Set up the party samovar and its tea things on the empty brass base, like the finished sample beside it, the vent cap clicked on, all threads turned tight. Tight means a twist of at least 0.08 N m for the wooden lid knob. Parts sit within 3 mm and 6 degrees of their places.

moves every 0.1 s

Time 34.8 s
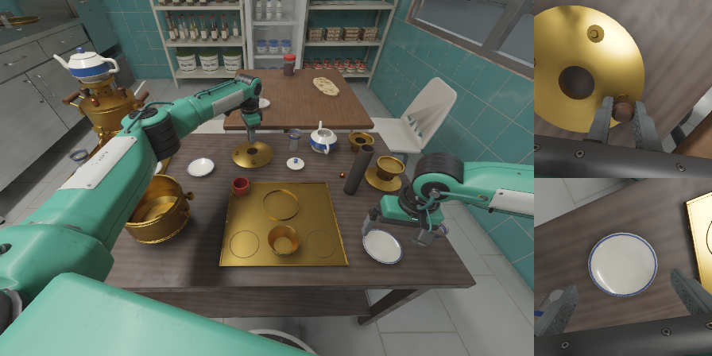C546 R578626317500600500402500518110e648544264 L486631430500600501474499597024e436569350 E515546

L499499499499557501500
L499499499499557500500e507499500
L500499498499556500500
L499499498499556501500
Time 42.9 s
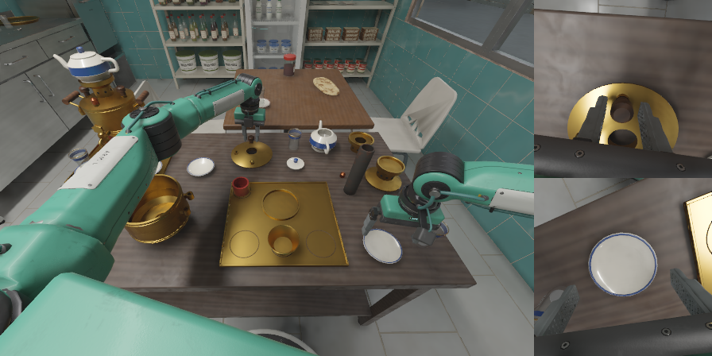C546 R578626317500600500402500518110e648544264 L486631430500600500600500496037e436569350 E515546

L499499498501448500500
L500498499500447500500
L500500499500447500500
L499500499501447500500e504501500
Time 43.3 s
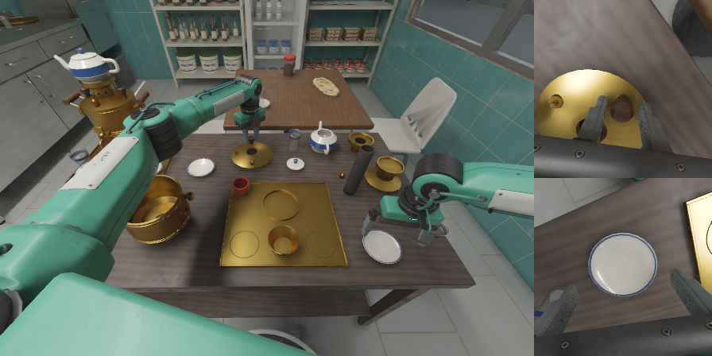C546 R578627317500600500402500518110e648544264 L486631430499600500572500569037e437569350 E515546

L499499498501446500500
L499498499501446500500
L500499499501447500500
L500499498501447499500e504500501
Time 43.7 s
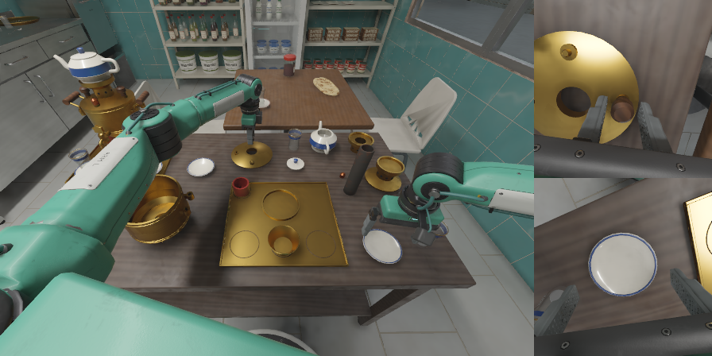C546 R578626317500600500402500518110e649544264 L486631430499600501500499600037e437570350 E515546

L499499498501446499500
L499498499500446500500
L500499499500446500500
L500499499501447500500e504499500
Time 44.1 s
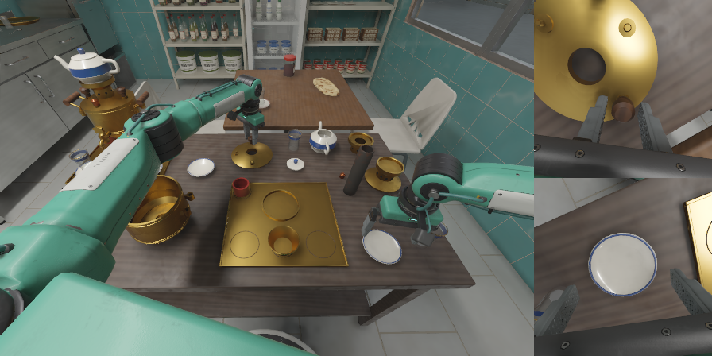C546 R578627317500600500402500518110e648544264 L486631430499600500426499568037e437570350 E515546

L499499498501447499500
L499498499501447499500
L499499499500447500500
L500500498500450500475
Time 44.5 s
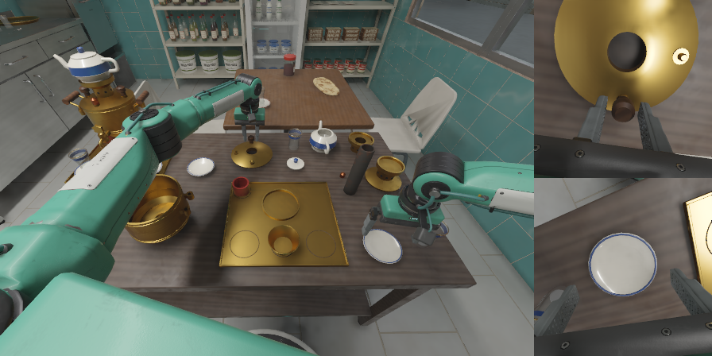C546 R578626317500600500402500518110e649544264 L486631430499600500400499494037e437570350 E515546

L500499498501469500500
L499499499501489500500
L499498499
hold
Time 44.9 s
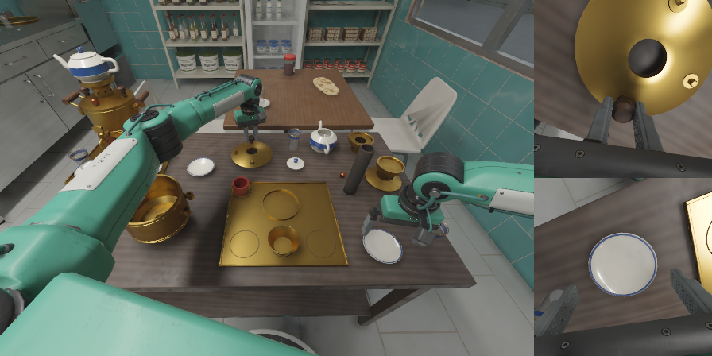C546 R578626317500600500402500518110e649544263 L486631430499600501406499466024e436571350 E515546

hold
hold
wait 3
L500498499500520500500e505496500
L500498499499541500500
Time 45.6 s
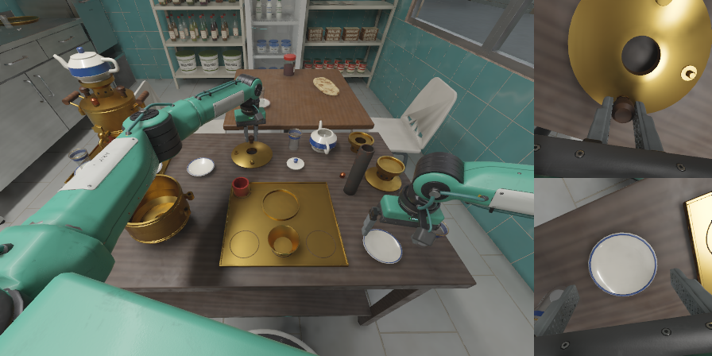C546 R578626317500600500402500518110e649544263 L486631430499600501401499487024e436570350 E515546

L500499499499548500500
L499499498499548500500
L499499498500548500500
L499499498499548500500e505498500
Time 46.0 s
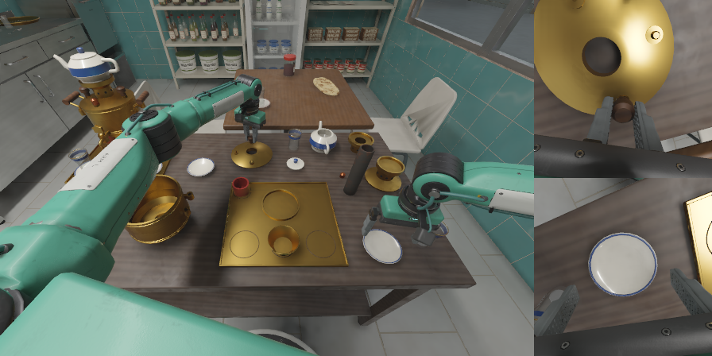C546 R578626317500600500402500518110e649544264 L486631430500600501418499557024e436570350 E515546

L499500498499548500500
L500500499499548500500
L500500499499548500500
L499501498500547500500
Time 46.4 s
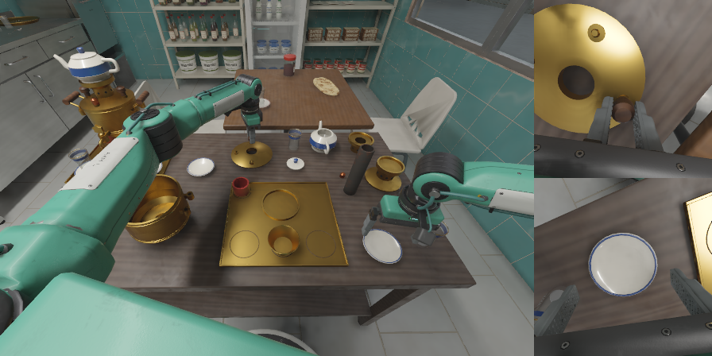C546 R578626317500600500402500518110e648544264 L486631430500600501476499597024e437570350 E515546

L499501498500539500500e504500501
L499501498499532501500
L499501499500528500500
L499501499500527500500
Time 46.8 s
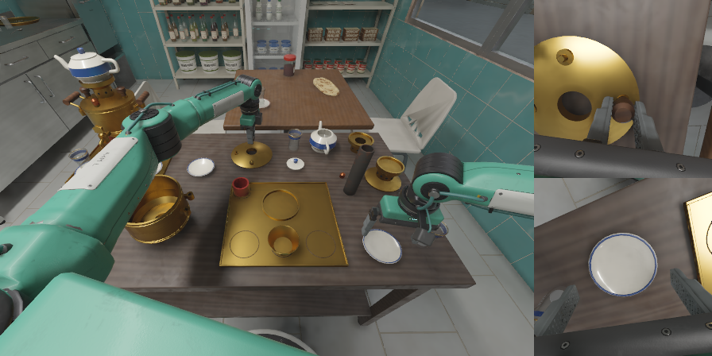C546 R578626317500600500402500518110e648544264 L486631430500600501525499597024e436570350 E515546

L499501499499527500500
L499501499499527500500
L499501499500527501500
L499500498500527501500e505499501
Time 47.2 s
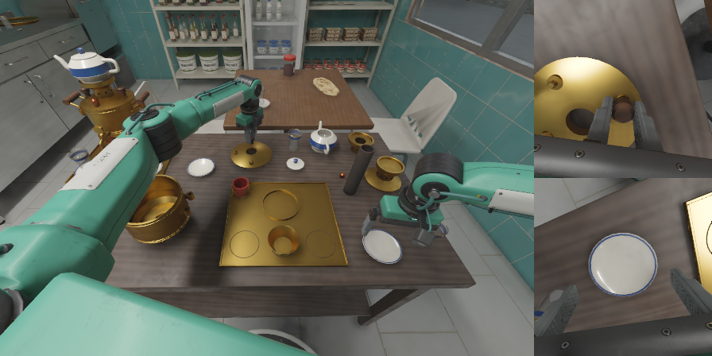C546 R578626317500600500402500518110e648544264 L486631430500600501562500578024e436570350 E515546

L499501498499527500500
L499501498499526500500
L499500498500517500500
hold
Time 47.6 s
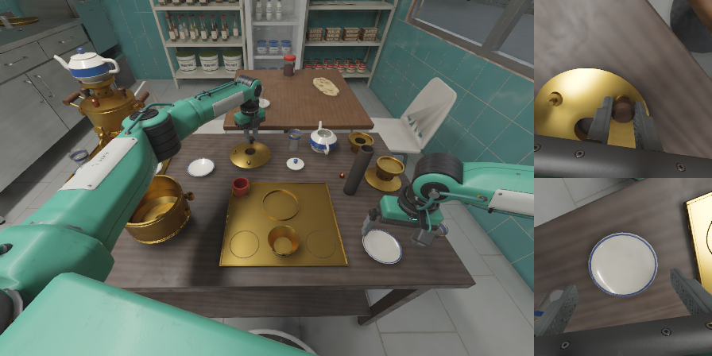C546 R578627317500600500402500518110e648544264 L486632430500600501582500557024e436570350 E515546

L499500499
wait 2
L499501499
L499501499500502500500
L499501499499511500500
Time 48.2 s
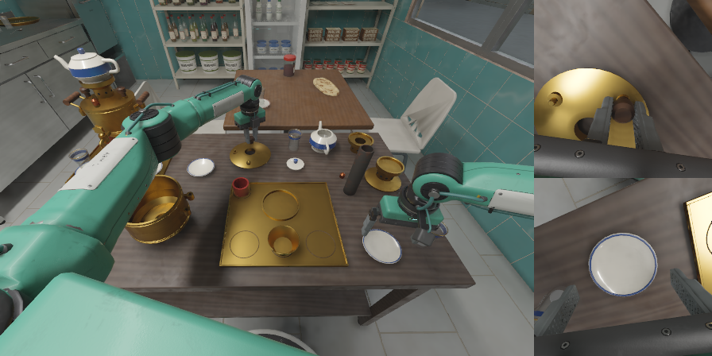C546 R578627317500600500402500518110e648544264 L486632430500600501583500556024e436570350 E515546

L499501499499522500500
L499501498500527501500e506499502
L499501498500526501500
L499500498499516500500
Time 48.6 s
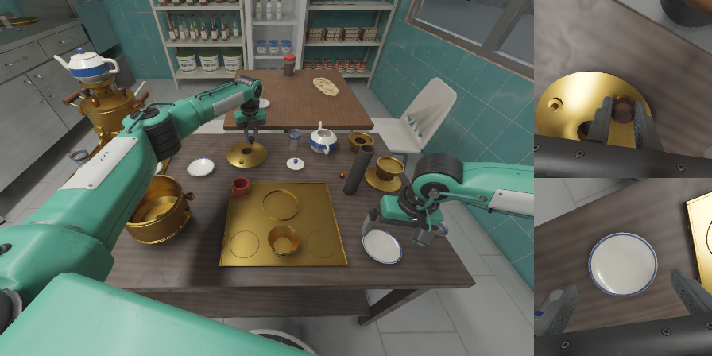C546 R578627317500600500402500518110e648544264 L486632430499600501597500523024e436569350 E515546

L499500498499506500500
hold
hold
hold
L499501499500501500500
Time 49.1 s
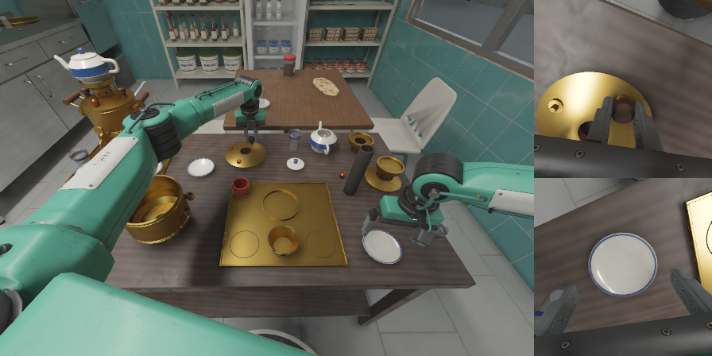C546 R578627317500600500402500518110e648544264 L486632430500600501598500518024e436569350 E515546

L499501499500511500500
L499501499500522500500
L499501499499527501500
L499501498499526501500
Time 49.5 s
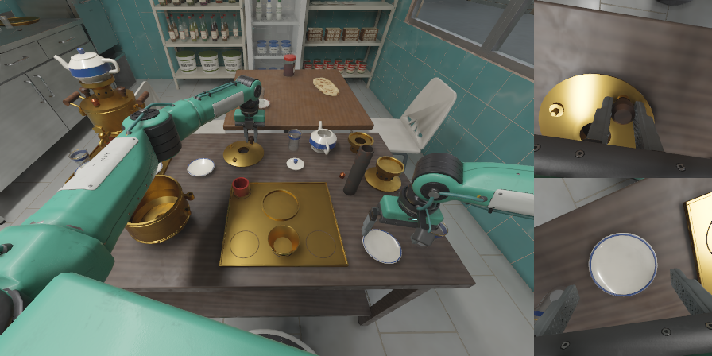C546 R578627317500600500402500518110e648544264 L486632430500600501600500491024e437570350 E515546

L499500498500516501500
L499500499500506500500
hold
hold
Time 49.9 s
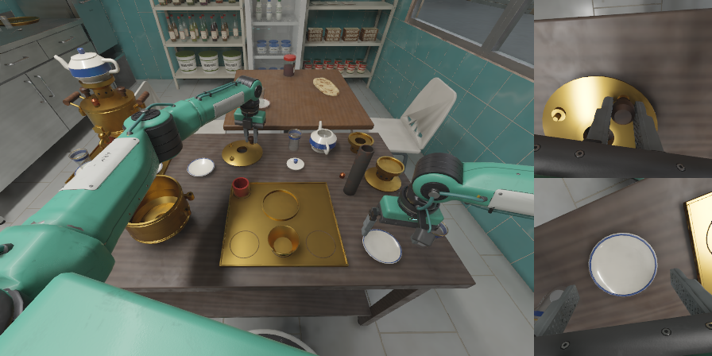C546 R578627317500600500402500518110e648544264 L486632430500600500597501477024e437570350 E515546

L499500499500500500513
hold
hold
hold
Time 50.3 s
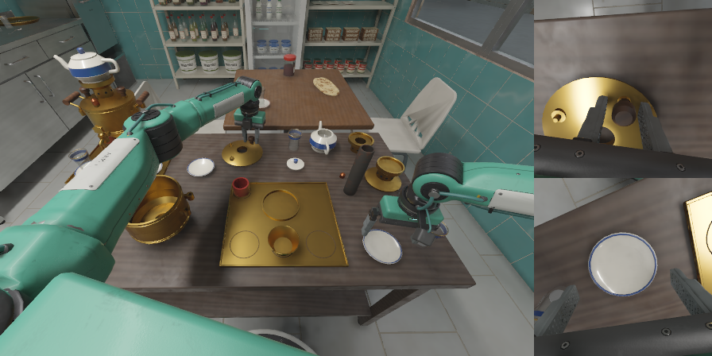C546 R578627317500600500402500518110e648544264 L486633430499600500597501477037e437570350 E515546

L500497499501496500500
L500498499501476500500e505498501
L499499499500454500500
L499499498500445500500
